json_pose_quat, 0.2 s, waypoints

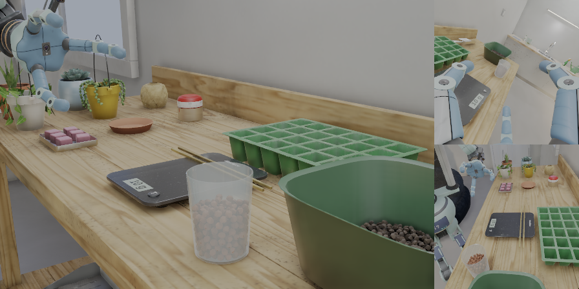R 309 221 209, 85 -50 -16, -51 -86 -7, 123, tips 0 -70 147, 60 35 147, -60 35 147. Camera 673 -503 289, -21 94 -26, 98 21 -3
{"arm": {"position": [0.309, 0.221, 0.209], "rotation": [0.148, 0.728, -0.222, 0.631], "gripper": 0.123, "thumb": [0.000, -0.070, 0.147], "index": [0.060, 0.035, 0.147], "middle": [-0.060, 0.035, 0.147]}}

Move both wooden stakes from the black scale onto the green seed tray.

{"arm": {"position": [0.317, 0.226, 0.209], "rotation": [0.123, 0.719, -0.292, 0.618], "gripper": 0.106, "thumb": [0.000, -0.064, 0.147], "index": [0.050, 0.030, 0.147], "middle": [-0.050, 0.030, 0.147]}}
